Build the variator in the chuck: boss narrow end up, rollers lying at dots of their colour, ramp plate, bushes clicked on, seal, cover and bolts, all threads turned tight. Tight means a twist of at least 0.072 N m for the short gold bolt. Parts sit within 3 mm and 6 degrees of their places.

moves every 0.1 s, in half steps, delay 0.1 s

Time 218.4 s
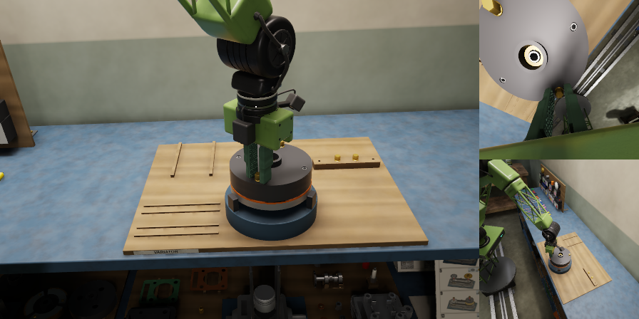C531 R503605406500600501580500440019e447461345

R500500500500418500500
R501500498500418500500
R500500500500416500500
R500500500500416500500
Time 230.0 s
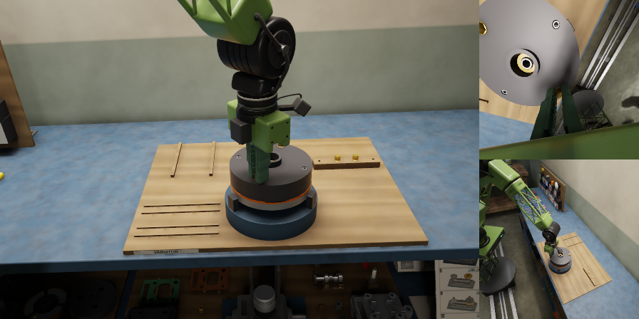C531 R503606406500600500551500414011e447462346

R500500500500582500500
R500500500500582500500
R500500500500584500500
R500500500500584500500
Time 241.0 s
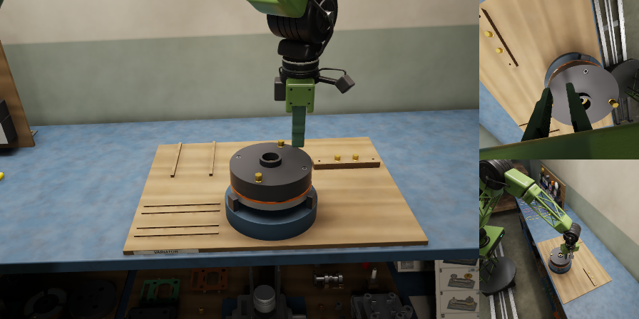C531 R524600430500600500495500400025e458474359

R540518544500432500500
R537518544500430500500
R539520545500430500500
R539522545503432500500
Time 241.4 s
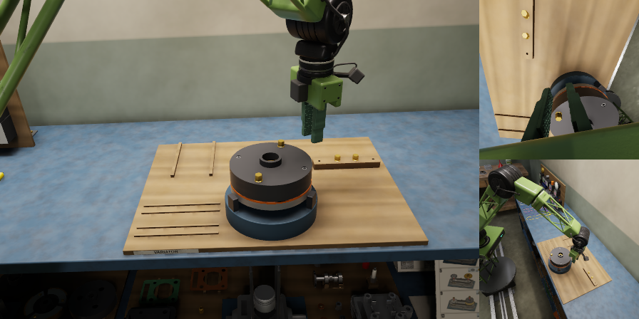C531 R533604440500600499545500411025e465483366

R539526545503432500500
R541528546500432500500
R541532549500432500500
R544538549500432500500
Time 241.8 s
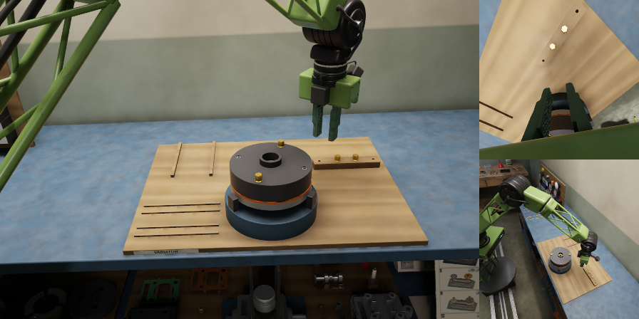C531 R541609449500600500583500444025e472493374

R542544545501436498500
R534554542501442498500
R523552529501456498500
R512540514500476500500
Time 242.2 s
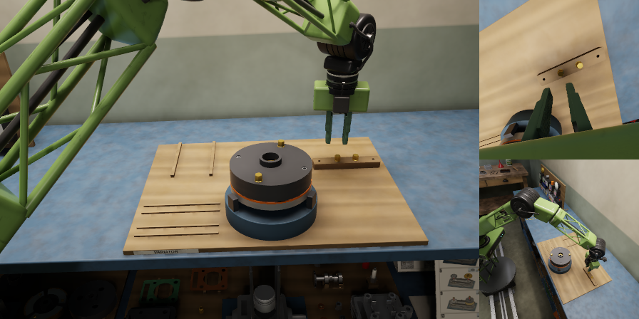C531 R550619459500600500599500488025e479507382

R505524503500490500500
R500510500
hold
hold
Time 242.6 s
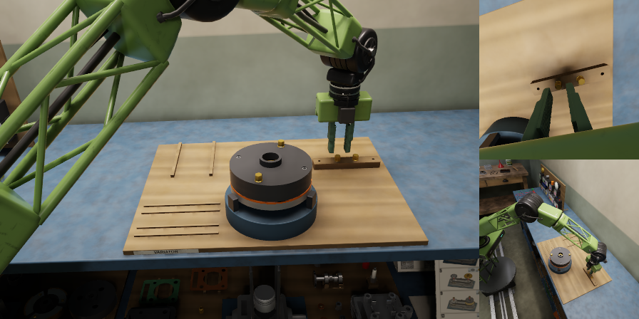C531 R551625461500600500600500500025e481511384

hold
hold
R500512500500500500497
R500524500
R499528502
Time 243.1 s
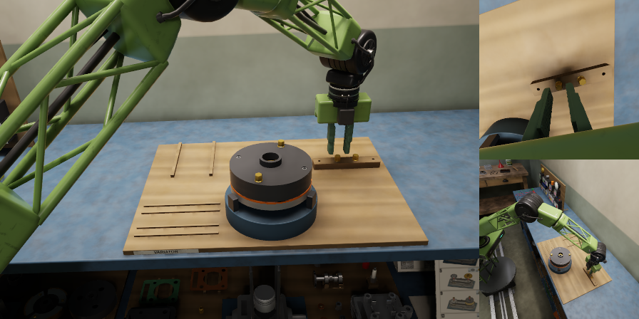C531 R551626461500600500600500500022e481512385

R499522502
R500514500
R500508500
R500502500
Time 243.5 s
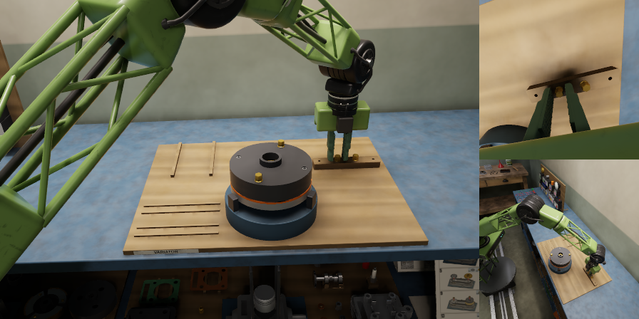C531 R551630461500600500600500500022e482514386

R500502500500500500478
hold
hold
hold
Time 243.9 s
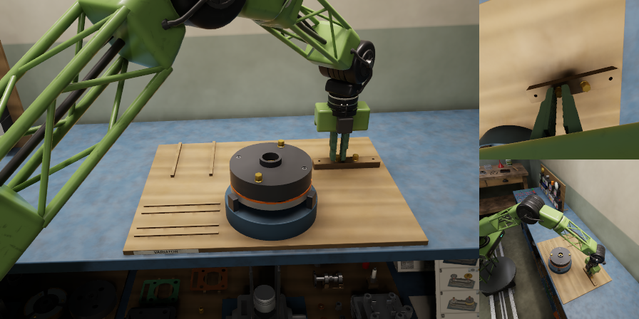C531 R551631461500600500600500500011e482514386

hold
hold
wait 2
R500486500
R498468499500496500500
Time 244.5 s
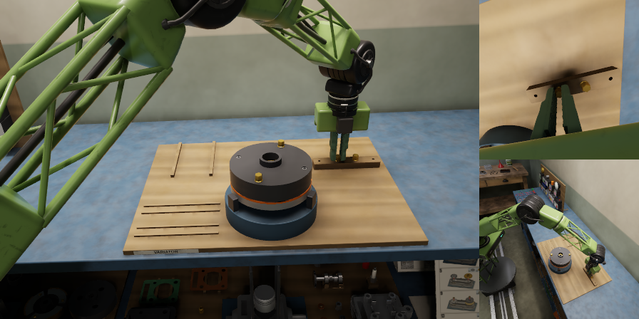C531 R551630461500600500600500500011e482514386

R492448487500476500500
R486438475500454500500
R480438463500442500500
R475448455500436500500
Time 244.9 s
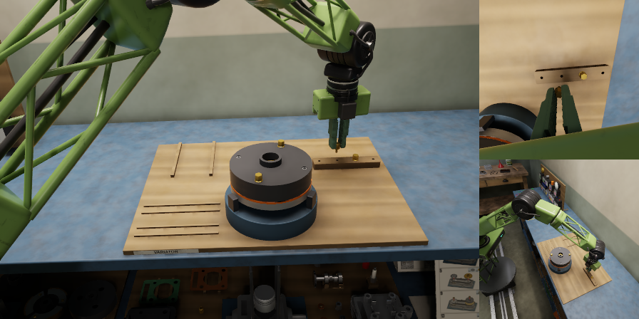C531 R549619458500600500597500523011e479507382

R475460453500434500500
R474464454499436502500
R473470456499436502500
R474472454500436500500
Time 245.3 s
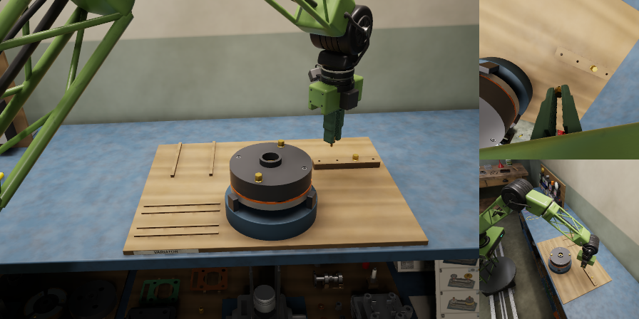C531 R544611448500600500576500565011e474495374

R475472455500436500500
R475476455499436502500
R474478454499434502500
R472476453500434500500
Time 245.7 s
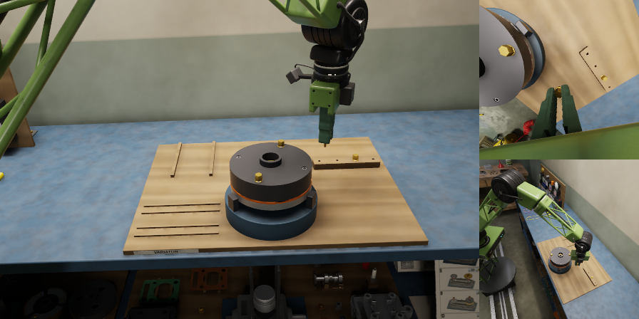C531 R538605438500600500537500593011e469486367

R471478452500436500500
R471480447500436500500
R469482443500436500500
R468484442500438500500
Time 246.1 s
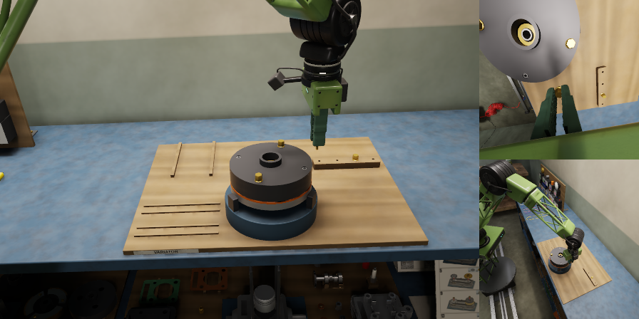C531 R532601427500600501489499599011e463477359

R468490445498444499500
R472496450497454500500
R482508467499472502500
R492516484500486500500
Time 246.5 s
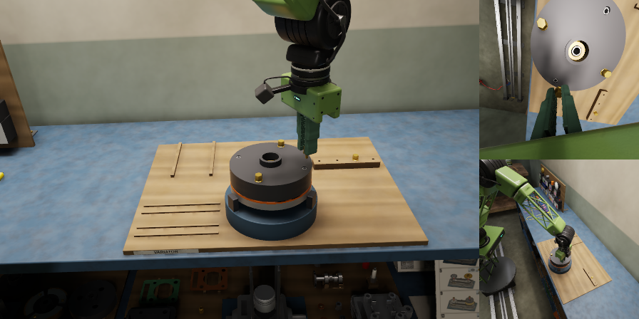C531 R525599416501600500453500588011e458469351

R498514496
R498504499
hold
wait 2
R500504500
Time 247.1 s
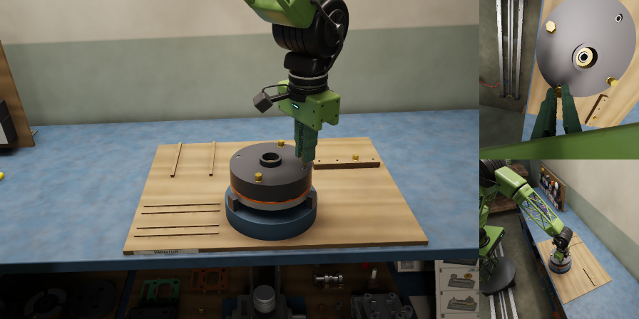C531 R525601415501600500450500586011e458469350

R500510500
R500512500
R500512500
R500512500
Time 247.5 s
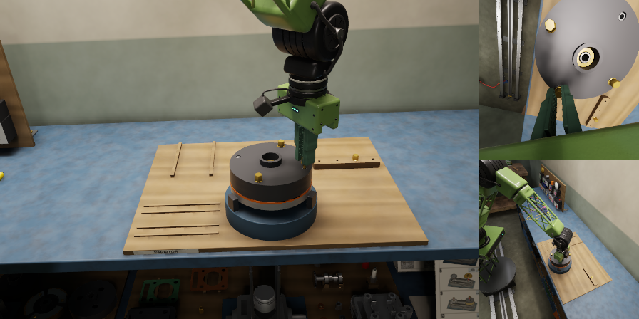C531 R525603415501600500450500587011e458470351

R500512500
hold
R500502500
hold
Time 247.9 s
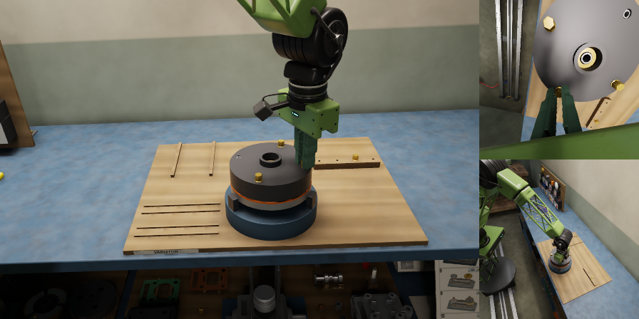C531 R525605415501600500450500587011e459470351

hold
R500500500499522502506
R500500500499544502500
R500500500500564500500
R500500500500576500500
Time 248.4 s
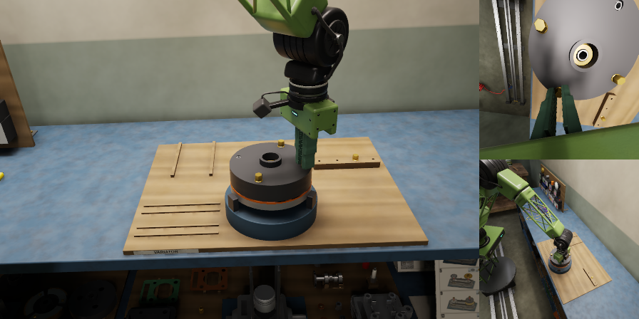C531 R525605415500600500464500593011e459471352

R500500500500582500500
R500500500500582500500
R500500500500582500500
R500500500500582500500
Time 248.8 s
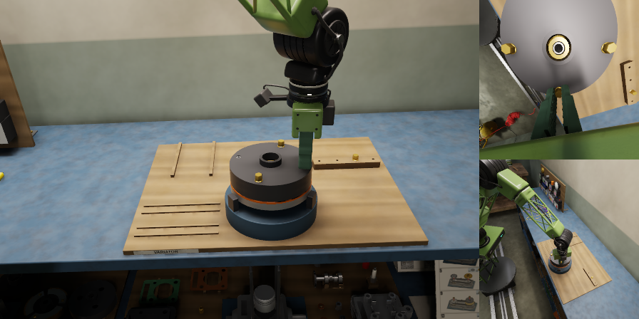C531 R525605415500600500529500596011e460471352

R500500500500582500500
R500500500500584500500
R500500500500584500500
R500500500500582500500
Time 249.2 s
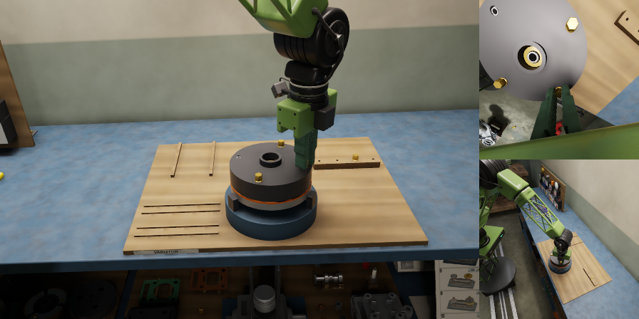C531 R525605415500600500574500567011e460471352

R500500500500582500500
R500500500500582500500
R500500500500582500500
R500500500500582500500
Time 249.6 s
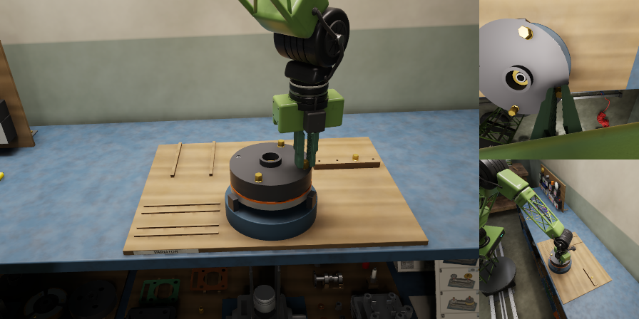C531 R525605415500600500599500512011e460471352

R500500500500584500500
R500500500500584500500
R500500500500582500500
R500500500500582500500
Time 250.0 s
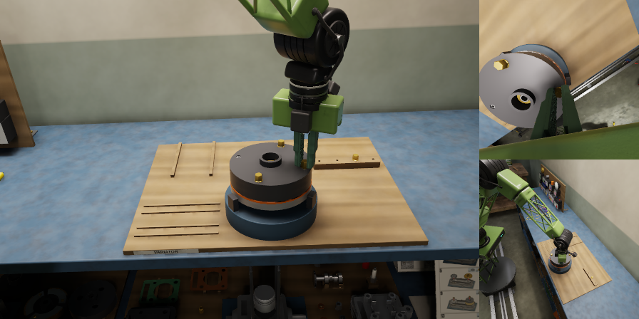C531 R525605415500600500588500452011e460471351

R500500500500582500500
R500500500500582500500
R500500500498584499500
R500500500498584499500
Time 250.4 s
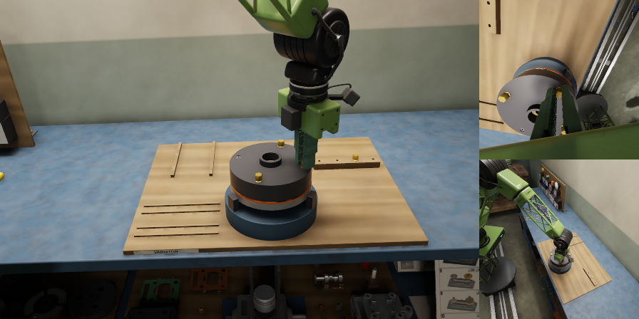C531 R525605415500600500544500410011e460471351

R500500500500582500500
R500500500500582500500
R500500500500582500500
R500500500500582500500
